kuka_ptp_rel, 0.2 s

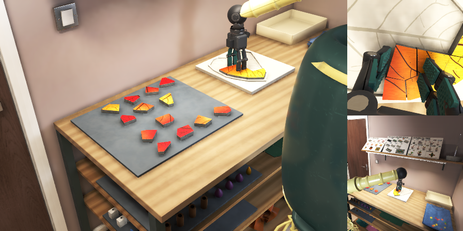R joints 120 55 38 94 -69 -67 -47, 744 -454 47, -8 3 -100, -95 29 9, 58. Torso joints 596. Base. Camera -217 861 855, 60 -57 -56, -70 -71 -3

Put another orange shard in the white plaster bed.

PTP_REL {A1 1.07, A2 0.09, A3 0.74, A4 0.33, A5 0.27, A6 -1.56, A7 0.41}
SET_torso({t1 -1.3})
